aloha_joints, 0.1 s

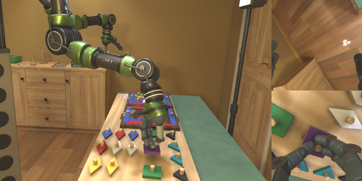R joints 71 -2 85 -23 -56 -137, 190 -610 68, 3 9 -100, 26 96 10, 3, tips 0 -10 145, 12 5 145, -12 13 147. L joints 0 37 61 0 -109 0, 727 220 256, 48 0 -88, -88 0 -48, 126, tips 0 75 145, 12 -74 147, -12 -74 147. Torso joints 831. Base. Camera -350 -1049 427, 70 67 -25, 70 -71 4
[0.000, 0.645, 1.067, 0.000, -1.910, 0.000, 1.00, 0.000, 0.075, 0.145, 0.012, -0.074, 0.147, -0.012, -0.074, 0.147, 1.235, -0.029, 1.479, -0.394, -0.974, -2.393, 0.02, 0.000, -0.010, 0.145, 0.012, 0.005, 0.145, -0.012, 0.013, 0.147, 0.831, 0.000, 0.000, 0.000]

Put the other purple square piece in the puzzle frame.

[0.000, 0.646, 1.066, 0.000, -1.910, -0.001, 1.00, 0.000, 0.075, 0.145, 0.012, -0.074, 0.147, -0.012, -0.074, 0.147, 1.150, -0.054, 1.559, -0.420, -1.059, -2.328, 0.00, 0.000, -0.007, 0.144, 0.012, 0.005, 0.145, -0.012, 0.009, 0.145, 0.831, 0.000, 0.000, 0.000]
